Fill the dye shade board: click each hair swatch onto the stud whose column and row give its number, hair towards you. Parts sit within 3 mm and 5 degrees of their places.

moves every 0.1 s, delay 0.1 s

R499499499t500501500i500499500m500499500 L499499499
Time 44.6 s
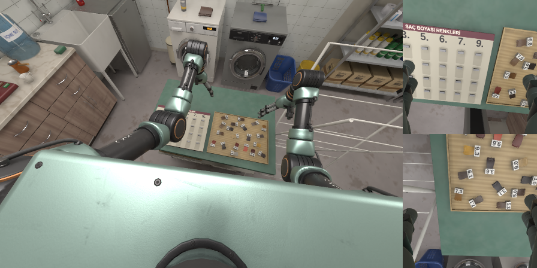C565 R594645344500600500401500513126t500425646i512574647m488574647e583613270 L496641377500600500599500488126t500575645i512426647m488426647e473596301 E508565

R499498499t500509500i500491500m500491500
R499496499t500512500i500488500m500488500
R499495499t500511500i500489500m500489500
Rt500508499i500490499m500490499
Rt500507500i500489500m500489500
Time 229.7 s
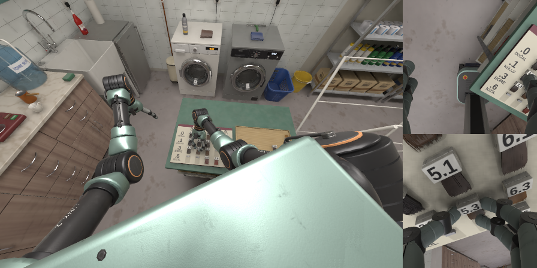C560 R495696338494590457590486458020t500480645i512520647m488514646e533617296 L422642352500600500591500542126t500575645i512426647m488426647e442597275 E476560

hold
Rt500503500i500496499
Rt500501500i500498500
R500498499t500499500i500501500m500501500
Rt500498500i500502500m500503500
R500497498t500496500i500503500m500504500
R500494498t500495500i500504500m500505500
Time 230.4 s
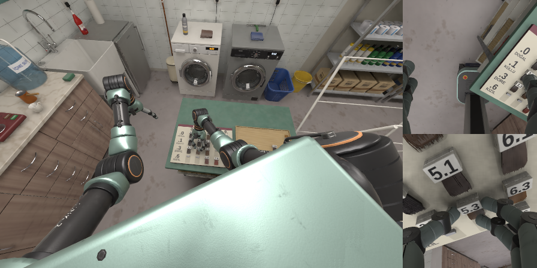C560 R495695338494590457590486458023t500479646i512522647m488515646e533617295 L422642352500600500591500542126t500575645i512426647m488426647e442597275 E476560

R501490498m500508501
R503489498i500502500
R505489498m500506501
R510492497500500499500m500503500
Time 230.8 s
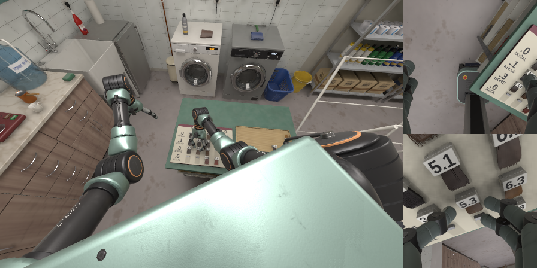C560 R495692337494590457590486458033t500474646i512525647m488523647e534618293 L422642352500600500591500542126t500575645i512426647m488426647e442597275 E476560

R515496495
R515501495
R510504496
R504507498
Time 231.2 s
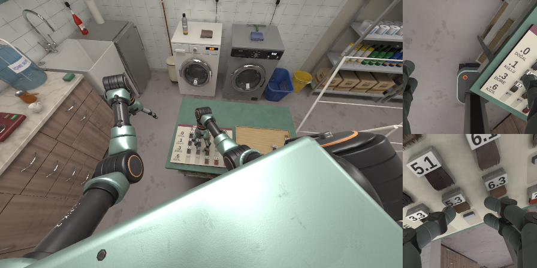C560 R500691336495590457590485458034t500474646i512525647m488525647e537620291 L422642352500600500591500542126t500575645i512426647m488426647e442597275 E476560

R500509499
R499510499500500499500
R500512498t500497501
R502511498t500495502
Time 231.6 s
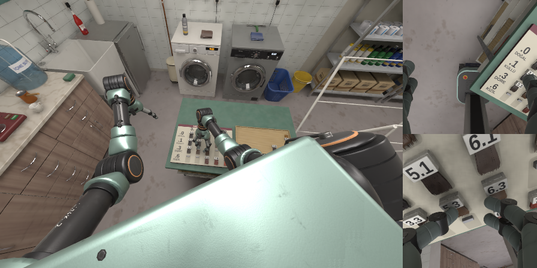C560 R500693337494590457590486459029t500479644i512526647m488525646e537619293 L422642352500600500591500542126t500575645i512426647m488426647e442597276 E476560

Rt500492503i500499500
Rt500491503i500498500
Rt500490504
R504509498t500489504
R504504498t500488504i500497500
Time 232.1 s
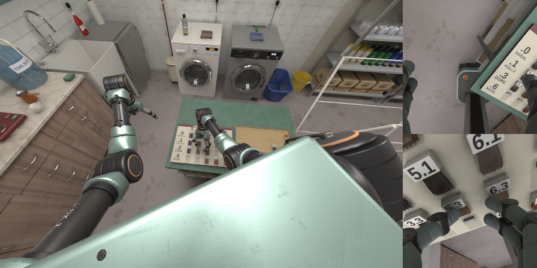C560 R500693338494590457590486459029t500479643i512526647m488525646e537619294 L422643352500600500591500542126t500575645i512426647m488426647e442597277 E476560

R504497498t500487505
R507493498t500487504i500499500
R512490500501499499500t500488503i500501500
R527489501503497500500t500494501
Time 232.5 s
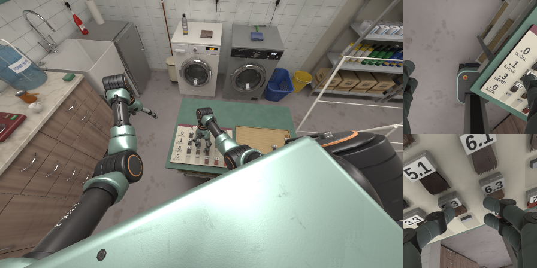C560 R501692336495590457590486458037t500470647i512524647m488525646e538620291 L422642352500600500591500542126t500575645i512426647m488426647e442597276 E476560

R543490503505496501500t500505498
R559493505507495501500t500508498
R567494507508494501500t500508498
R570495508509493501500
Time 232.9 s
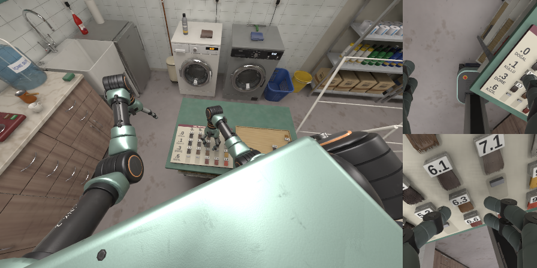C560 R521688339496593465592490463037t500471646i512525647m488525646e557624286 L422642352500600500591500542126t500575645i512426647m488426647e442597275 E476560

R569496509509493501500
R569497509509494500500
R571497509509494500500
R569497508509493500500
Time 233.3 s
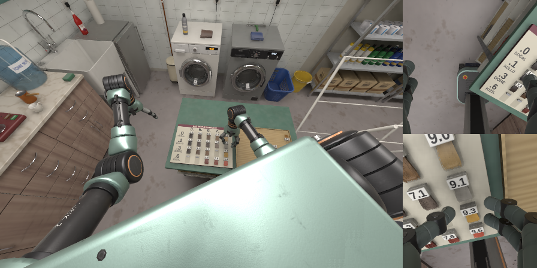C560 R550687344498597477596495471034t500473646i512525647m488525646e583619283 L422642352500600500591500542126t500575645i512426647m488426647e442597275 E476560

R569497508509493500500
R570498508509493499500
R571499509509493499500
R569500509509493499500
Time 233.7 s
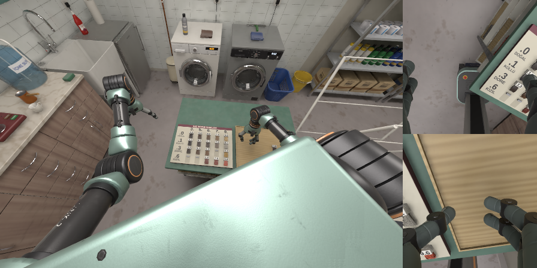C560 R579687348500599489598498481034t500473646i512525647m488525646e606604282 L422642352500600500591500542126t500575645i512426647m488426647e441597275 E476560

R569500509510494499500
R569500508510494499500
R570500508509493498500
R568501508509493498500
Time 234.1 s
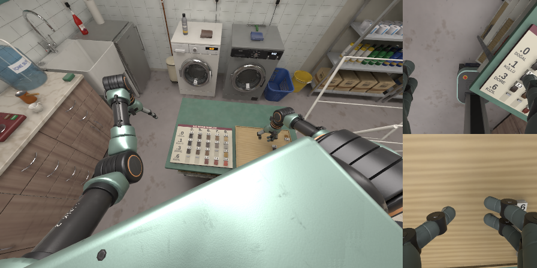C560 R608687353502600502599499490034t500474646i512525647m488525646e618589282 L422642352500600500591500542126t500575645i512426647m488426647e441597275 E476560

R569502508509493498500
R567503508509493497500
R557504507507494497500
R543504504505496498500
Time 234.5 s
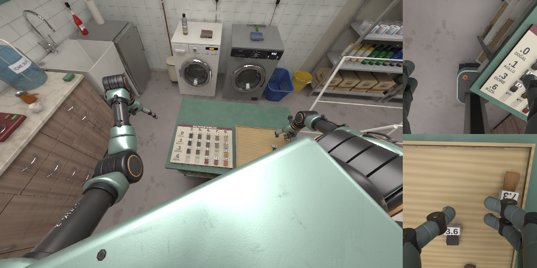C560 R636689358504599514600496500034t500474646i512525647m488525646e619587285 L421642352500600500591500542126t500575645i512426647m488426647e441597275 E476560

R526503502504498499500
R511501500
R503500498501499499500
hold
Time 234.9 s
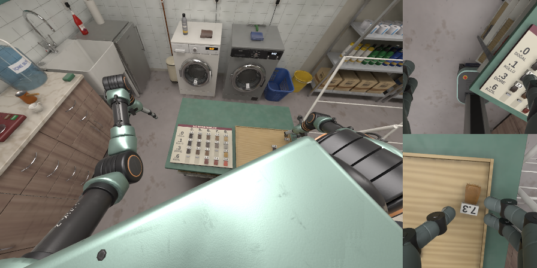C560 R646690359504598519600496502034t500474646i512525647m488525646e617589287 L421642352500600500591500542126t500575645i512426647m488426647e441597275 E476560

hold
hold
hold
R498498499
R497498499
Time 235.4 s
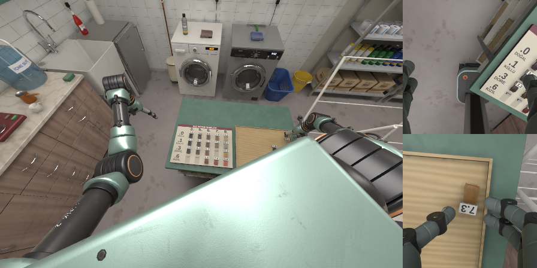C560 R646690359504598519600495503034t500474646i512525647m488525646e617589287 L421642352500600500591500542126t500575645i512426647m488426647e441597275 E476560

hold
R499498498
hold
hold
R500504499
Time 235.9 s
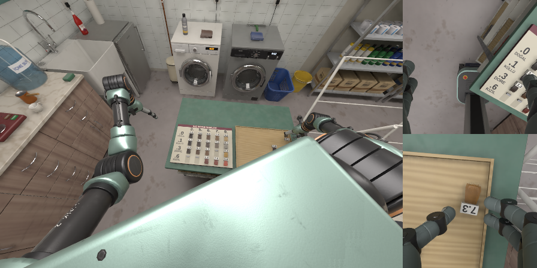C560 R646690359505598519600495503034t500474646i512525647m488525646e617589286 L421642352500600500591500542126t500575645i512426647m488426647e441597275 E476560

R501510499
R501513499
R500512499
R499510499500501500500
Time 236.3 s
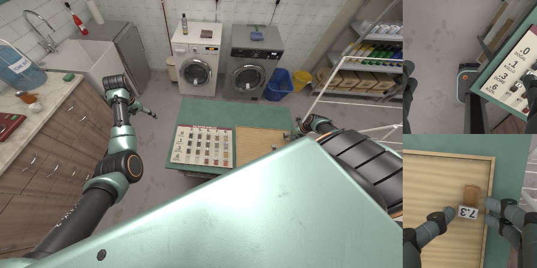C560 R646695359504598519600495503034t500474646i512525647m488525646e613592289 L421642352500600500591500542126t500575645i512426647m488426647e441597275 E476560

R499506499
R497502499
R495499499
R493498499
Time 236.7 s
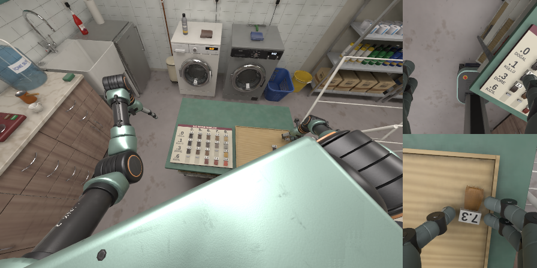C560 R645698359504598518600495502034t500474646i512525647m488525646e610595291 L421642352500600500591500542126t500575645i512426647m488426647e441597275 E476560

R492498500
R495499500
R499500499
R501502498
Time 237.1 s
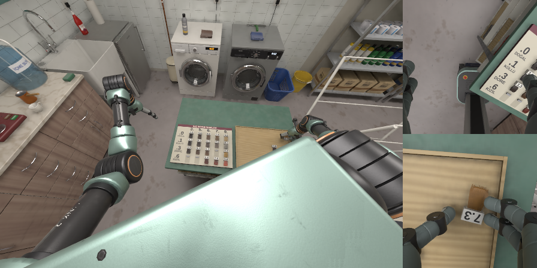C560 R644698360504598518600495502034t500474646i512525647m488525646e610596290 L421642352500600500591500542126t500575645i512426647m488426647e441597275 E476560

R500502498
hold
hold
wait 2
Rt500505500i500496500m500496500
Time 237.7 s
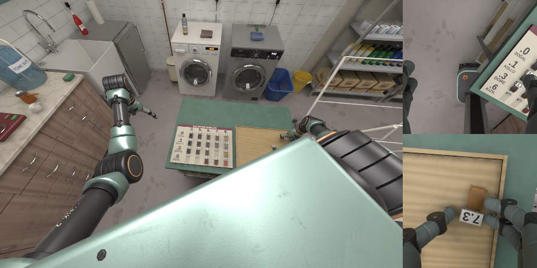C560 R644699360504598518600495502034t500474646i512525647m488525646e609596291 L421642352500600500591500542126t500575645i512426647m488426647e441597275 E476560

Rt500506500i500495500m500495500
Rt500506500i500495500
Rt500502500i500498500m500499500
Rt500506498i500496499m500496499
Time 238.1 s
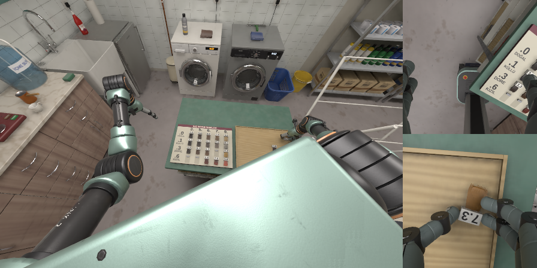C560 R644699360504598518600495502025t500479646i512520647m488521647e609596291 L421642352500600500591500542126t500575645i512426647m488426647e441597275 E476560

Rt500511496i500492498m500492498
R500497499t500514495i500490497m500489497
R500488499t500511496i500493498
R500478499500499500500t500509497m500488496
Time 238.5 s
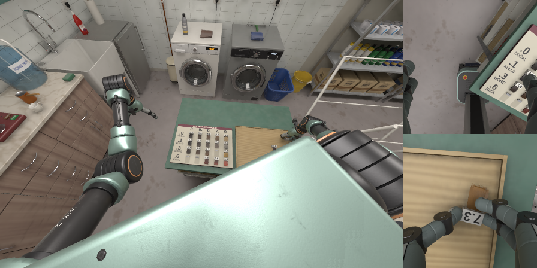C560 R644698360504598518600495502016t500484644i512512644m488522647e610595290 L421642352500600500591500542126t500575645i512426647m488426647e441597275 E476560

R496475498500497500500t500506498i500499500m500489497
R489478497500492500500t500504499i500502501m500491498
R474484496500482500500t500503499i500503501
R459490495500472501500t500502500i500504501m500492498
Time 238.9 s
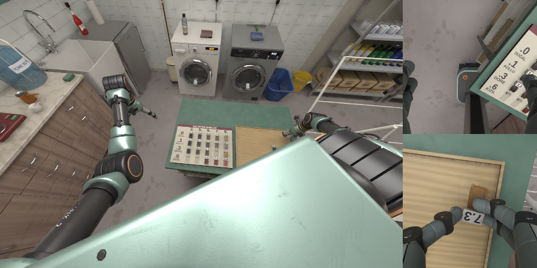C560 R641690360503598519599495510017t500483645i512512645m488522647e617589286 L421642352500600500591500542126t500575645i512426647m488426647e441597275 E476560

R445493493500462501500t500501500m500493498
R439494491501457500500i500503501m500494498
R435494489501453500500
R435495488500453501500m500495499
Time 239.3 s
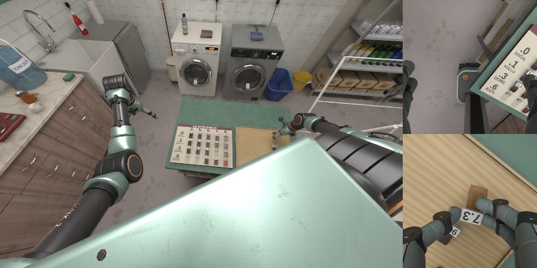C560 R615687356492598518573494568020t500481646i512516646m488521647e622582281 L421642352500600500591500542126t500575645i512426647m488426647e441597275 E476560

R437496487499454501500t500502499
R437497486500453501500i500501500
R438497485500453501500
R440498485500453501500
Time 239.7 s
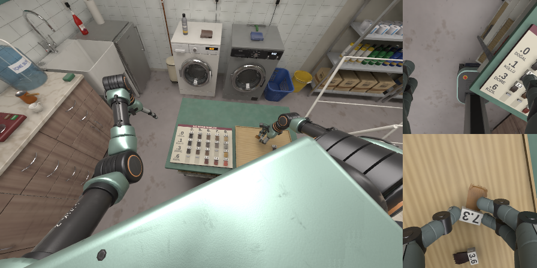C560 R589687350482598508516495599021t500480646i512517646m488521647e619589279 L421642352500600500591500542126t500575645i512426647m488426647e441597275 E476560

R440498485500453500500t500504499i500499500m500494498
R442499484500453500500t500505499m500493498
R444499484500453500500
R445500484499453500500i500499500
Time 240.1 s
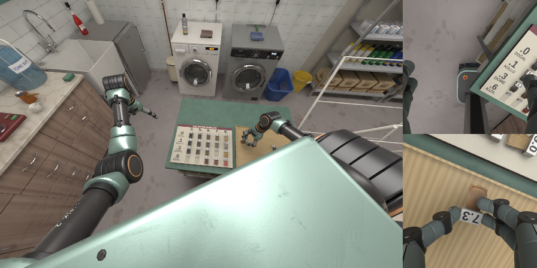C560 R565686344481598495451495587020t500481646i512516646m488521647e606605276 L422642352500600500591500542126t500575645i512426647m488426647e441597275 E476560

R447501485499453500500t500504499m500494498
R447502485500453501500t500503499i500501500m500495498
R449502486500454500500t500502499
R450503487500454500500m500496499
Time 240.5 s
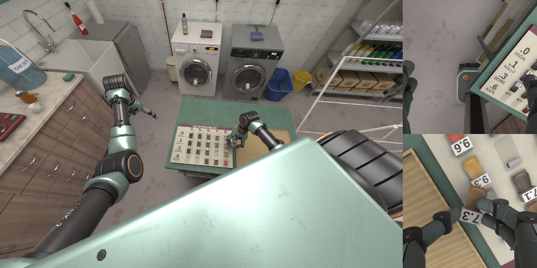C560 R544688338488598484408495538021t500481646i512516646m488521647e584620275 L422642352500600500591500542126t500575645i512426647m488426647e442597275 E476560

R453503489500456500500
R460504491500461500500t500504499i500499500m500494499
R471504493500470500500t500506498m500493498
R481503495500481500500i500498500
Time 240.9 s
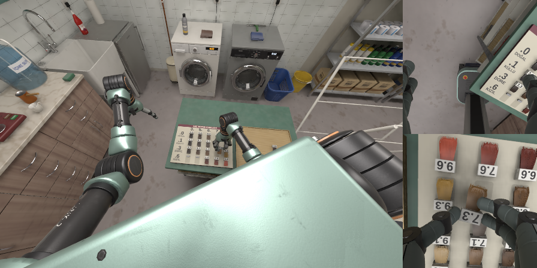C560 R528689334498598480402494484020t500481646i512516646m488521647e562626273 L422643352500600500591500542126t500575645i512426647m488426647e442597275 E476560

R492501498500491500500
Rt500504499m500494498
Ri500501500
Rt500503499m500495498
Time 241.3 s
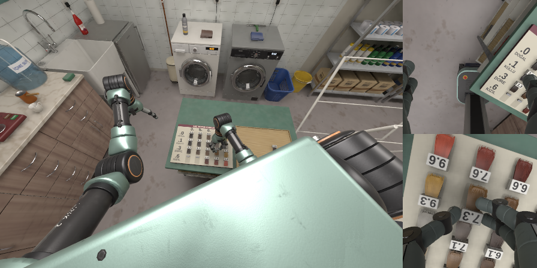C560 R526690334499598479403494476020t500481646i512515646m488521647e558626273 L422642352500600500591500542126t500575645i512426647m488426647e442597275 E476560

hold
Rt500503499i500501500m500495499
Rm500494498
R501500499t500504499i500499500m500493498
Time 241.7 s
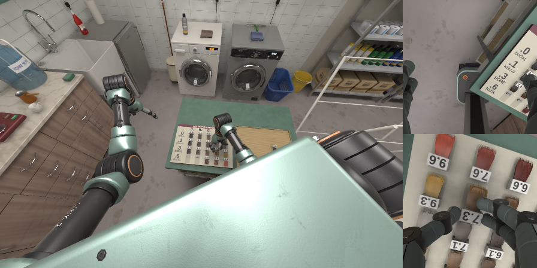C560 R526690334499598479403494476021t500481646i512516646m488521647e558626273 L422642352500600500591500542126t500575645i512426647m488426647e442597275 E476560

hold
Rt500505499
hold
Rt500504499m500494499
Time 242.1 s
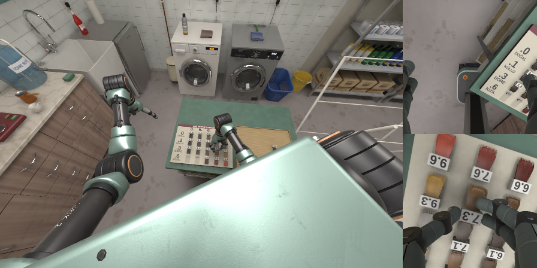C560 R526690334499598479403494476020t500481646i512515646m488521647e558626273 L422642352500600500591500542126t500575645i512426647m488426647e442597275 E476560

R500501499499499500500t500503499i500501500
R500506500496498501500m500495499
R501509501496499502500t500502499i500502500m500496499
R501509501
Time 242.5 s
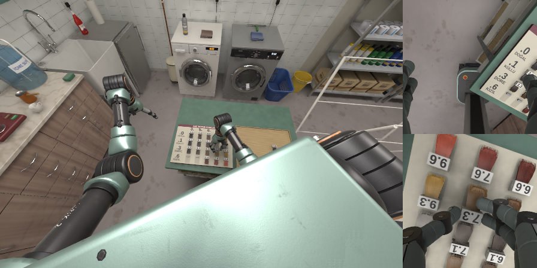C560 R526693334499597475404492475021t500481646i512516646m488521647e558626276 L422642352500600500591500542126t500575645i512426647m488426647e442597276 E476560

R500508499
R499507499t500503499m500495498
R499504499t500504499i500499500m500494498
R500502498t500505498m500493498
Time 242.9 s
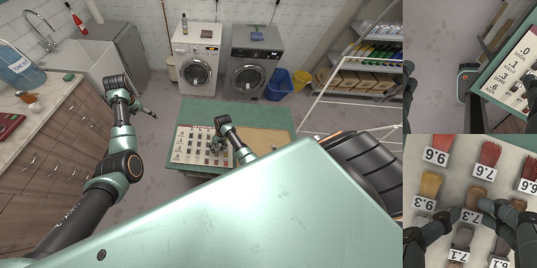C560 R526696335498597475404492475021t500481646i512517646m488521647e558626276 L422642352500600500591500542126t500575645i512426647m488426647e442597275 E476560

Rt500506498i500498499
hold
Rt500505499
Rt500502499m500496499
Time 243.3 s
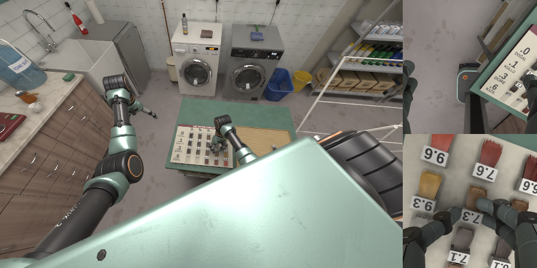C560 R526696334498597475404492475019t500481645i512515645m488521647e558626276 L422643352500600500591500542126t500575645i512426647m488426647e442597275 E476560

R500498499t500499500i500501501m500499500
Rt500498500i500503501m500501500
R500497499t500497500i500504501m500503500
R500495499t500496500i500505500m500504500
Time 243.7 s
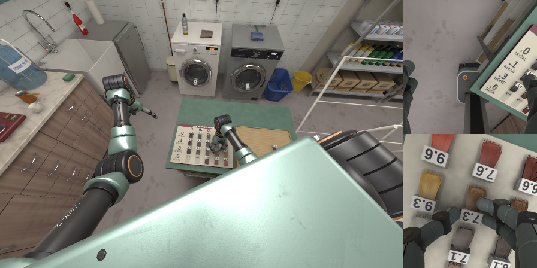C560 R526696334498597475404492475023t500479646i512517646m488522647e558626276 L422642352500600500591500542126t500575645i512426647m488426647e442597275 E476560

R500492499t500495500i500506500m500505500
R499490499i500506501m500502500
R497489498
R492491498500499501500
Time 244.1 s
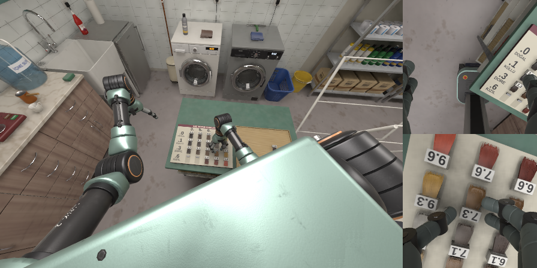C560 R526692334498597475404492475033t500474646i512524647m488526647e558626276 L422642352500600500591500542126t500575645i512426647m488426647e442597275 E476560

R486495497500499502500
R485498498500500502500i500501500
R488501498
R493505498500500501500
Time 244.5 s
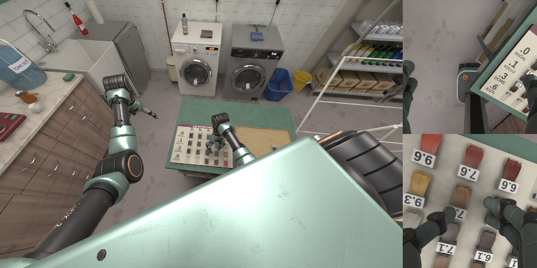C560 R520691334496597475404490474034t500474646i512525647m488526647e555626276 L422642352500600500591500542126t500575645i512426647m488426647e442597275 E476560

R498509498
R501510499
R502511498
R501511498
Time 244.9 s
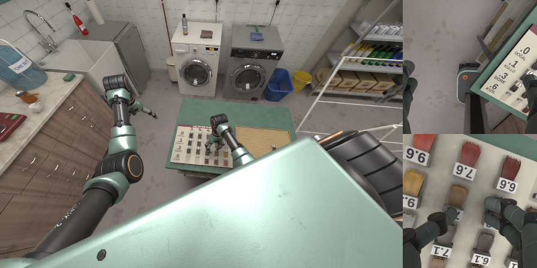C560 R520693335496597476404490474031t500477644i512525647m488526647e554626277 L422642352500600500591500542126t500575645i512426647m488426647e442597277 E476560

Rt500496502
Rt500494503
Rm500499500
Rt500493504
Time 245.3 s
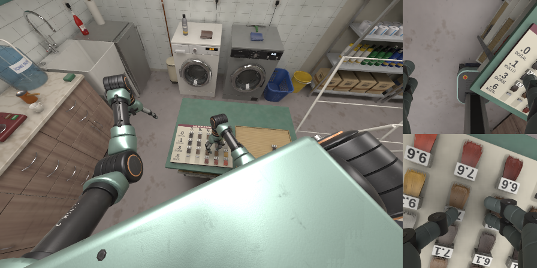C560 R520694335497597476404491474031t500477643i512525647m488526647e554626277 L422643352500600500591500542126t500575645i512426647m488426647e442597277 E476560

R500504498t500492504m500499500
R500493498
R500482498t500492504
R501474499t500497501
R501476498t500502499
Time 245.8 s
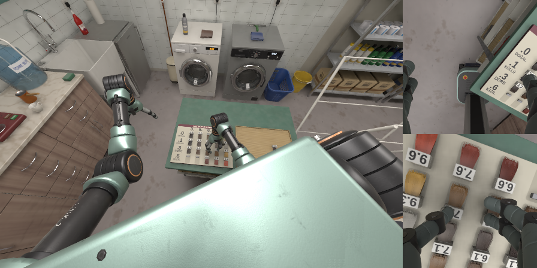C560 R520689333496597475404489474038t500470648i512525647m488525647e555626275 L422643352500600500591500542126t500575645i512426647m488426647e442597275 E476560

Rt500504498
hold
Rt500502499
R499499500
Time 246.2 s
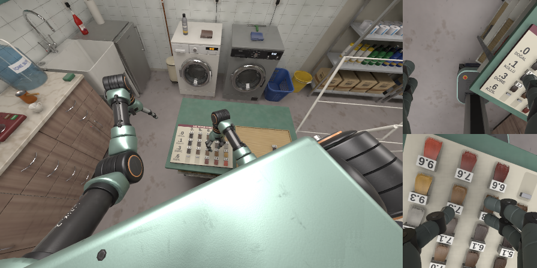C560 R520684334495597475404489474035t500473646i512525647m488525647e556626276 L422642352500600500591500542126t500575645i512426647m488426647e442597276 E476560

B497503504
B490513516
B479526532
B470536545
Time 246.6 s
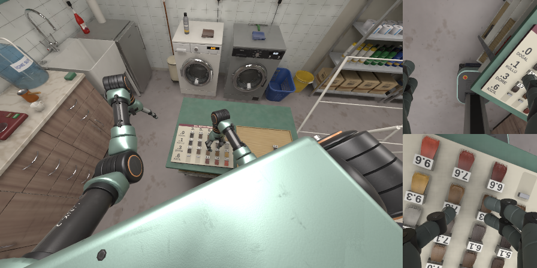C561 R519685332495597474404488474034t500474646i512525647m488525647e552626271 L421643351499600499591501542126t500575645i512426647m488426647e438597269 E476560

B466540551
B469538548
B475530538
B487516520
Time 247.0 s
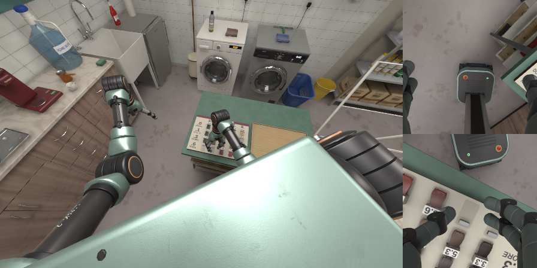C560 R521684334496597476404489474034t500474646i512525647m488525647e557626277 L422642352501600501591499542126t500575645i512426647m488426647e443597276 E476560

hold
hold
hold
hold
